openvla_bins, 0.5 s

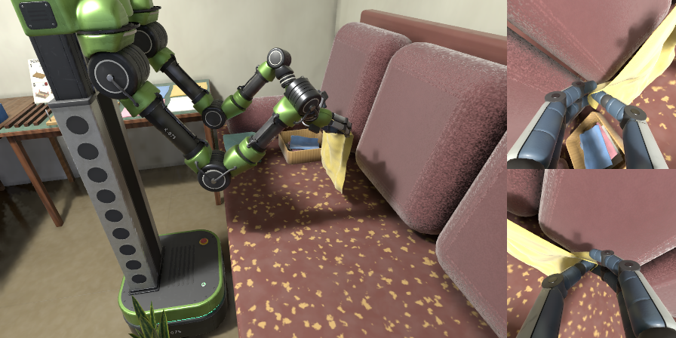R 290 -120 961, 85 30 42, 46 -8 -88, 0, tips 0 -4 146, 12 6 148, -12 3 147. L 256 -237 1148, 86 48 20, -44 87 -22, 0, tips 0 8 145, 12 -1 146, -12 -4 147. Base. Camera 1454, -5 -84 -55

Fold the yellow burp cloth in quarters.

126 141 136 128 126 130 0 128 128 128 128 128 128 128 128 128 126 141 136 128 126 130 1 128 128 128 128 128 128 128 128 128 128 128 128
